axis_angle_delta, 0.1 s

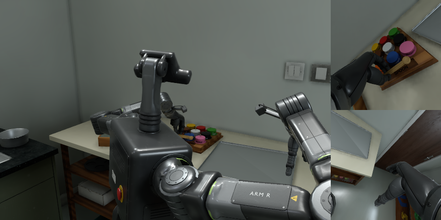R 415 -186 231, 0 0 -100, 94 34 0, 96, tips 15 -12 123, 21 106 124, 4 106 125, -13 107 122, -28 104 102. L 355 558 66, 0 0 -100, -82 -57 0, 7, tips 15 -35 124, 23 -58 125, 6 -57 126, -11 -42 56, -22 -42 51. Base. Camera -222 -781 646, 34 89 -29, 93 -36 -1

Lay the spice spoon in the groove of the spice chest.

left position: 0.2 -0.1 0.0; gripper: 0.0; thumb: 0.1 -1.2 -0.4; index: -0.1 0.5 -0.2; middle: 0.0 0.6 -0.3; ring: 0.0 0.0 0.0; little: 0.1 0.0 0.0
base: 0.0 0.0 0.0
